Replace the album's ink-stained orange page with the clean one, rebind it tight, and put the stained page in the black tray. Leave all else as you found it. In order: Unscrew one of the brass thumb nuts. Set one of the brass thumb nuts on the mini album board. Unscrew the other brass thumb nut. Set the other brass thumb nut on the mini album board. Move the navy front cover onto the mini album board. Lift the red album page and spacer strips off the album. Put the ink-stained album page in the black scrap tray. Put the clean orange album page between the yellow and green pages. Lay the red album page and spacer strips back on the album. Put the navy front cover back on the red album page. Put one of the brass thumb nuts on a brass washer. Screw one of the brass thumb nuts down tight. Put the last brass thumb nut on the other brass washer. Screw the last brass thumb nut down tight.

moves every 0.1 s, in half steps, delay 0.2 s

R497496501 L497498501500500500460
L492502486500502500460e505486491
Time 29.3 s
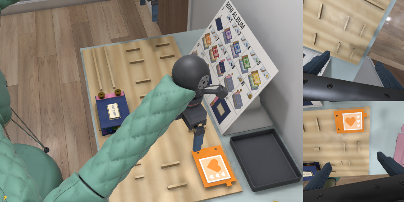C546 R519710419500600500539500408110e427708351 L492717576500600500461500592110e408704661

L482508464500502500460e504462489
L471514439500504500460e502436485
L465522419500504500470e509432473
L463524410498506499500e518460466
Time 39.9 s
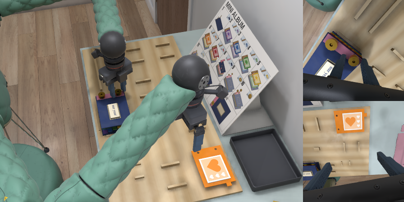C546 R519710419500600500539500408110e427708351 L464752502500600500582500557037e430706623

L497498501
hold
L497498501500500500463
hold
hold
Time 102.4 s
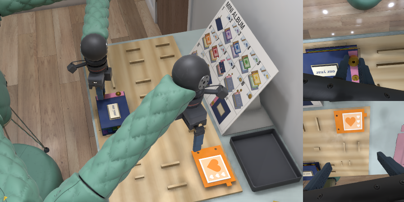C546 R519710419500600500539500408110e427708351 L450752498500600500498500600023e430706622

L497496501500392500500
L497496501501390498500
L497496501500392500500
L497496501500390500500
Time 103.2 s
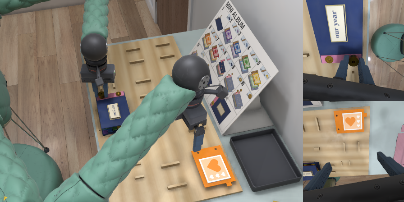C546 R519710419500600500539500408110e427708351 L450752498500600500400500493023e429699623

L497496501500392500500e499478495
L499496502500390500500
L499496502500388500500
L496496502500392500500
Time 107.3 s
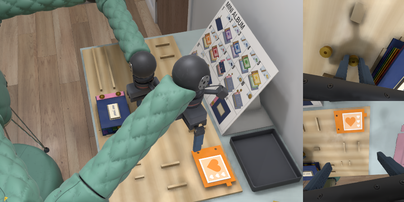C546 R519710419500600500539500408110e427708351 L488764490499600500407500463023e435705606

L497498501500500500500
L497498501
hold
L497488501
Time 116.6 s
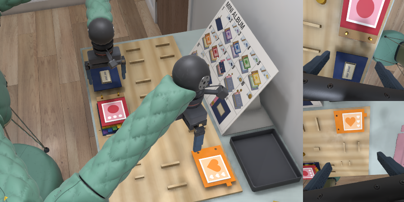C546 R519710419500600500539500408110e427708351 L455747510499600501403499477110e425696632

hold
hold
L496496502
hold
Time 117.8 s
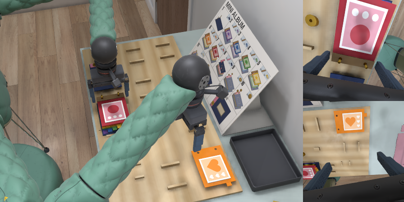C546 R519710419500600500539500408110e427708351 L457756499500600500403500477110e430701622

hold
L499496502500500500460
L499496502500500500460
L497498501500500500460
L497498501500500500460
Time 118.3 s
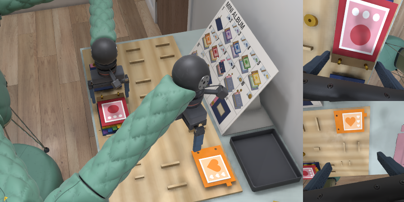C546 R519710419500600500539500408110e427708351 L457757499500600500403500477110e430701623

L497498501500500500490
L497498501501500498490
L497490501500500500490
L497476501500500500500
L497466501
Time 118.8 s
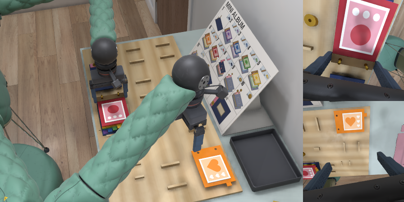C546 R519710419500600500539500408110e427708351 L457757499500600500403500477100e430701622

L497462501
L495460513
L489460538e486480527
R487496513500506500500 L482468569
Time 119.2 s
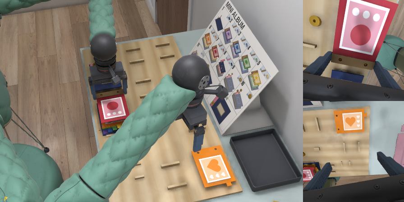C546 R519710419500600500539500408110e427708351 L457751499500600500403500477100e429698622

R470496535500516500500 L476482595
R451496559498526499500 L472494609
R436494576500536500500 L471498611
R428494585500542500500 L472498609
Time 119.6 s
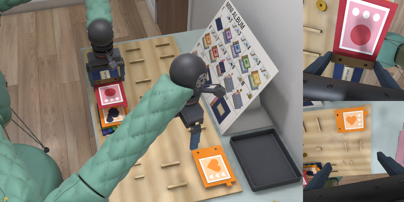C546 R516710422500600500534500406110e427708351 L454746512500600500403500477100e423695635

R428496585500542500500 L473496607
R426498589502542501500 L471496611
R426498589502542501500e524490519 L472498609
R426496589502544501500 L475498601
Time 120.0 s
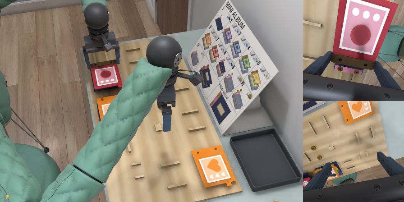C546 R502710440500600499505499400110e429708353 L449746536500600500403500477100e410697656

R425494591502544501500 L477498586e440506562
R426496589502544501500 L484498558
R425498588500542500500 L492496525
R427498587500542500500
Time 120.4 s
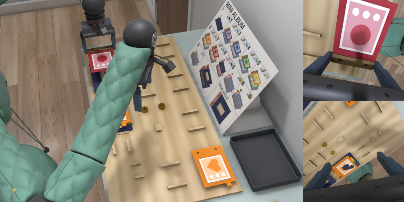C546 R487710458500600500474500403110e434706357 L443746557500600500403500477100e395699673

R425498591502544501500e550480548
R425498591502544501500e551478551 L499498502
R425496591502542501500e552476557
R437512574502540501500e542482551
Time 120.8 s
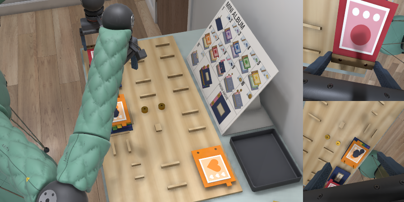C546 R472710477501600500445500417110e443702365 L443746560500600500403500477100e393698675

R457538549502540501500
R477558523502536501500
R491568507502530501500
R496570502500528500500
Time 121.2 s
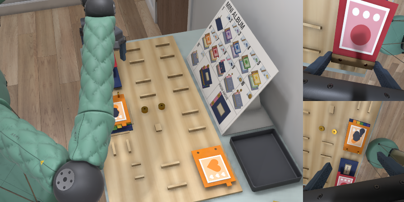C546 R459714492500600500422500437110e451698373 L443746560500600500403500477100e393699675

R498568503500528500500
R498568503500526500500
R497566501500526500500e493520491
R497566501500526500500
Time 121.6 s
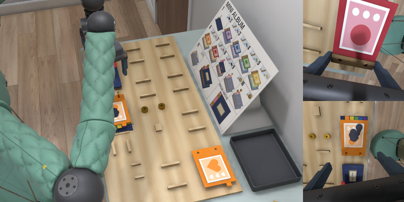C546 R459730493500600500410500456110e450704372 L443746560500600500403500477100e393699675

R497560501501524498500
R497542501501518498500
R497518501500508500500
hold
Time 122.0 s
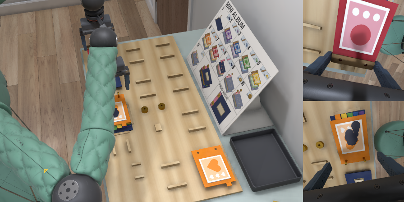C546 R459744493500600500404500474110e449708370 L443746560500600500403500477100e393699675

hold
hold
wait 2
R495494501
hold
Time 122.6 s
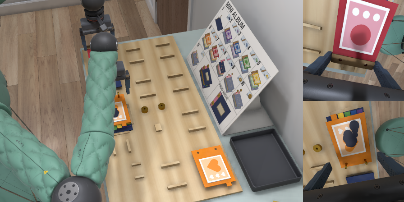C546 R459747493500600500403500477110e448709369 L443746560500600500403500477100e393699675

hold
hold
R500522500
R500546500
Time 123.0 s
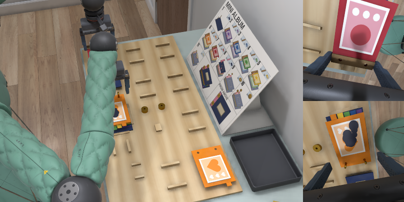C546 R458746493500600500403500477110e448709369 L443746560500600500403500477100e393699675

R498554499
R498544499
R497526501
hold
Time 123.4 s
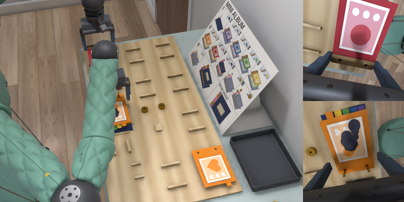C546 R459756493500600500403500477110e448712369 L443746560500600500403500477100e393699675

hold
hold
R500496500500500500460
R500498500500500500460
R497498501500500500460
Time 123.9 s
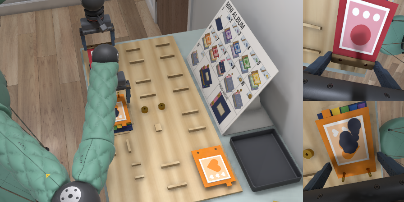C546 R459758493500600500403500477110e448713368 L443746560500600500403500477100e393699675

R497496501500500500460
R497496501500500500490
R497496501500500500490
R497488501500500500490
R497474501
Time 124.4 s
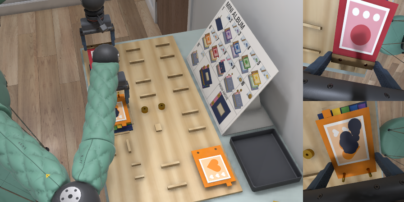C546 R459758493499600500403499477099e447714368 L443746560500600500403500477100e393699675

R499464502e506488506
R498460503e506482506
R505458496500516500500
R517458482498542499500
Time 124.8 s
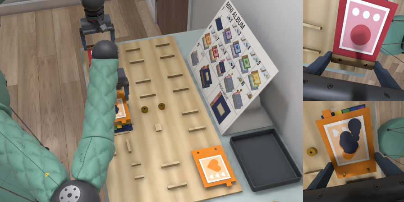C546 R459753493499600500403499477099e448712368 L443745560500600500403500477100e393698675

R538464460498564499500
R559484440500578500500
R573494427501584498500
R578496423498586499500e458504461
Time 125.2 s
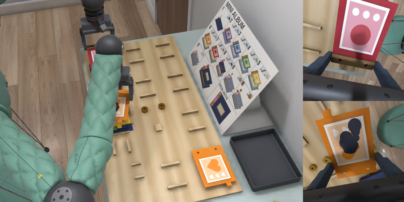C546 R465746487499600500401499511099e445709366 L443746560500600500403500477100e393699675

R577496425498586499500
R577496425498588499500
R574498426498586499500
R577496425499584497500 L497496501
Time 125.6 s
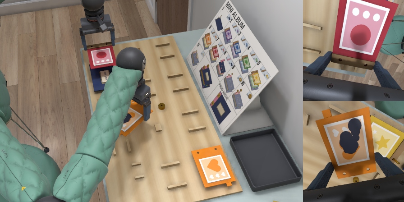C546 R480746473499600500422499563099e435710357 L443745560500600500403500477100e393698675

R578496423499586497500
R577498425498586499500
R578498423498588499500
R576496427498584499500
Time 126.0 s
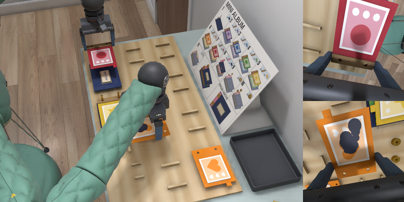C546 R499746454500600501484499599099e428712352 L443746560500600500403500477100e393699675

R578496423498586499500e502498504
R580496424498586499500e509494508
R581494430499582497500
R586494437499578497500
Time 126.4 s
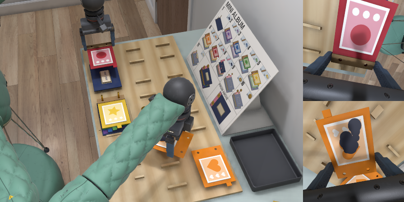C546 R516746438499600500546500589099e427712351 L443746560500600500403500477100e393699675

R592496447498570499500
R598496456498564499500
R601498471498550499500
R605496483498540499500
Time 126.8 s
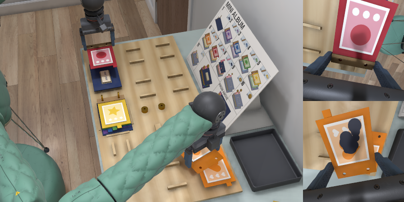C546 R535746424499600500586500551099e431712354 L443746560500600500403500477100e393699675

R607496496499530497500
R609494509499520497500e582488581
R605494518
R610492526499502497500
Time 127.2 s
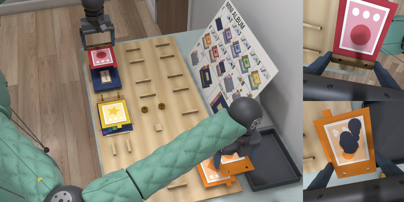C546 R555746420499600501596501526099e444711365 L443746560500600500403500477100e393699675

R602502528
R595512528
R567528521
R531542514
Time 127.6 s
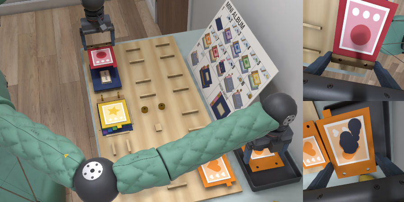C546 R580747425499600501598501522099e459708383 L443746560500600500403500477100e393699675

R506538506
R498516503
hold
hold
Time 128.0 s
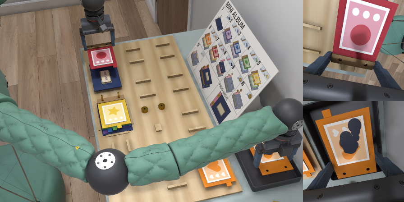C546 R587755426500600500598500522099e465710391 L443746560500600500403500477100e393699675

hold
R497496501
hold
hold
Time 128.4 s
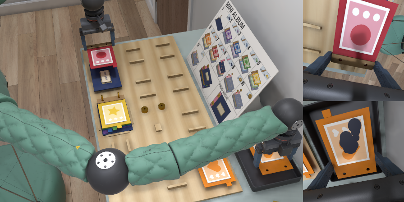C546 R588755427500600500597500523099e465711391 L443746560500600500403500477100e393699675

R496494500
hold
hold
hold
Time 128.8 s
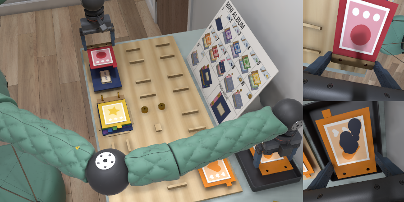C546 R587755427500600500597500523099e465711391 L443746560500600500403500477100e393699675

R492510505
R489524510500498500500
R490534508
R495532504
R496528502
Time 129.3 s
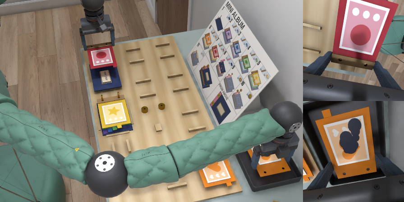C546 R586759428500600500597500523099e465712390 L443746560500600500403500477100e393699675

R497518501
hold
hold
hold
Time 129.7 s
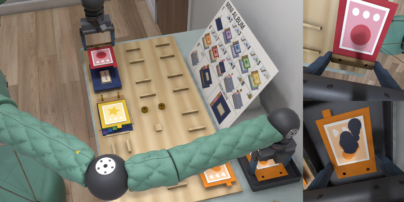C546 R586766428500600500597500523099e464715390 L443746560500600500403500477100e393699675

R496496502
R496496502500500500514
R497496501500500500508
hold
hold
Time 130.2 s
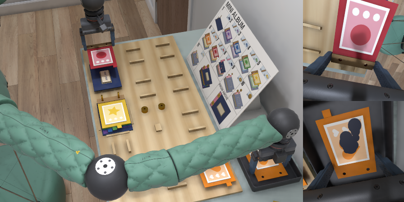C546 R586766428500600500597500523099e464715390 L443746560500600500403500477100e393699675

R497492501
R497482501
R497468501
R496460502
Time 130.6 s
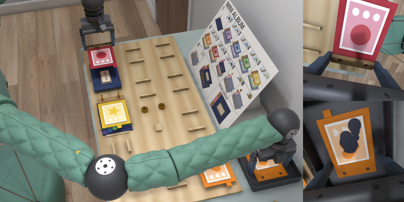C546 R586765428500600500597500523107e464715390 L443746560500600500403500477100e393699675

R495456501
R477456496
R456454492500496500500e484486476
R430466489500476500500
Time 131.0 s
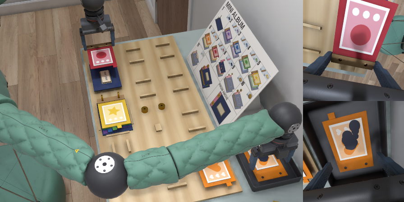C546 R586759428500600500597500523107e464712390 L443746560500600500403500477100e393699675

R416482492500450500500
R423498496500424500500
R442498507500408500500
R455498513499400502500
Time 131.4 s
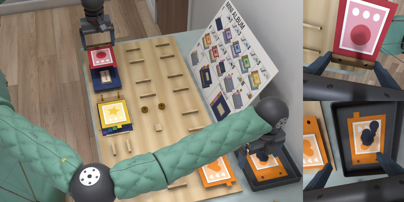C546 R573753426500600500591500541107e456710378 L443746560500600500403500477100e393698675

R461496514499398502500
R464496514500396500500e494498494
R462496513500398500500
R462494513500400500500
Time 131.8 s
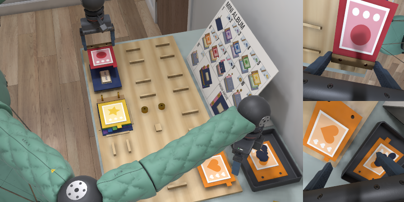C546 R564753427500600500551500586107e450712371 L443746560500600500403500477100e393699675

R463494515502396501500
R465498512501398503500
R465498512499400502500e496500495
R464496514500400500500
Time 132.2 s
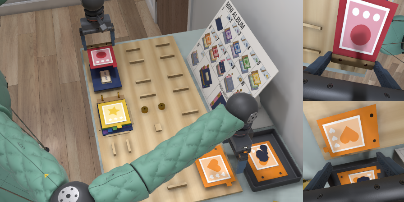C546 R556753430500600500468500595107e446712367 L443746560500600500403500477100e393699675

R464494514500400500500
R462498513500398500500
R466496515502400501500
R470496512502410501500
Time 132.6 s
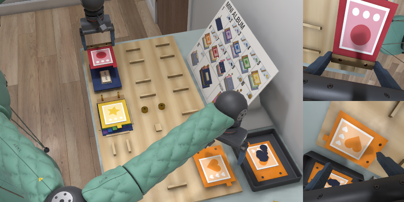C546 R549753433500600500412500548107e443712364 L443746560500600500403500477100e393699675

R473496510500424500500e497498498
R483496506500456500500
R492494502500486500500
hold
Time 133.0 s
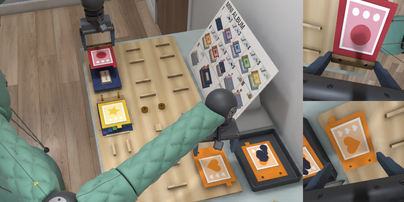C546 R542753435500600500401500483107e440712361 L443746560500600500403500477100e393699675

R499496502500500500500
hold
R497498501500500500503
R494514499
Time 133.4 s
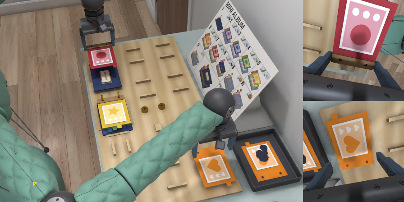C546 R542753435500600500403500477107e440712361 L443746560500600500403500477100e393699675

R491532499500502500500
R493538500
R496532500
R497520501
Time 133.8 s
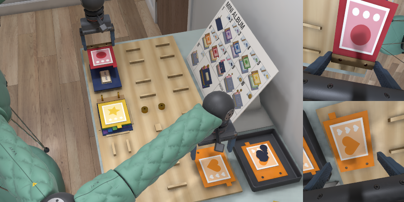C546 R541757435500600500403500477110e439713360 L443746560500600500403500477100e393699675

R497504501
hold
hold
hold
